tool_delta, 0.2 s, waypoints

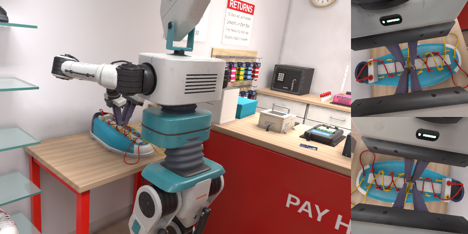R -236 463 1504, -29 95 -9, -74 -16 65, 20. L -259 464 1478, 12 93 36, 73 16 -66, 8. Base. Camera 1357, 3 26 96, 100 -10 0

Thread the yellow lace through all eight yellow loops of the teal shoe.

R500500500500500500480 L500500500500500500498 B500500500
